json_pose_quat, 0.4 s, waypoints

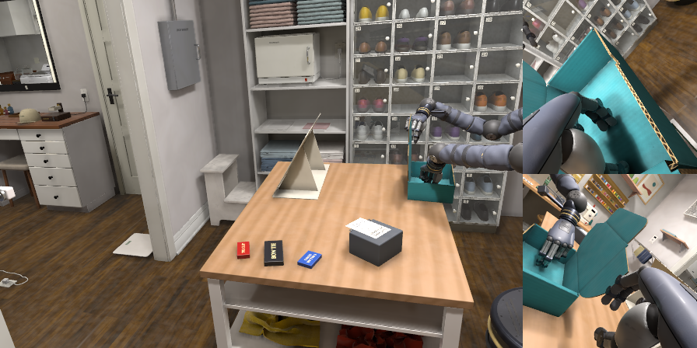R 620 -245 985, 21 45 -86, 28 82 50, 30, tips 15 24 124, 24 69 125, 7 69 125, -10 41 66, -21 39 59. L 564 46 858, 15 -3 -99, 6 100 -2, 48, tips 15 -15 124, 24 -78 125, 7 -78 125, -10 -40 66, -21 -39 59. Base. Camera 726 1599 1523, 31 -88 -36, -95 -30 -7
{"right": {"position": [0.620, -0.245, 0.985], "rotation": [0.069, 0.167, 0.951, 0.251], "gripper": 0.030, "thumb": [0.015, 0.024, 0.124], "index": [0.024, 0.069, 0.125], "middle": [0.007, 0.069, 0.125], "ring": [-0.010, 0.041, 0.066], "little": [-0.021, 0.039, 0.059]}, "left": {"position": [0.564, 0.046, 0.858], "rotation": [0.073, 0.028, 0.997, -0.011], "gripper": 0.048, "thumb": [0.015, -0.015, 0.124], "index": [0.024, -0.078, 0.125], "middle": [0.007, -0.078, 0.125], "ring": [-0.010, -0.040, 0.066], "little": [-0.021, -0.039, 0.059]}, "base": [0.000, 0.000, 0.000]}

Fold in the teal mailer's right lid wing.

{"right": {"position": [0.661, -0.212, 0.981], "rotation": [0.074, 0.182, 0.943, 0.269], "thumb": [0.015, 0.025, 0.124], "middle": [0.007, 0.069, 0.124], "ring": [-0.010, 0.040, 0.067]}, "left": {"position": [0.565, 0.050, 0.842], "rotation": [0.068, 0.025, 0.997, -0.006], "thumb": [0.016, -0.017, 0.124], "index": [0.024, -0.079, 0.126], "ring": [-0.009, -0.041, 0.065]}, "base": [0.000, 0.000, -0.001]}
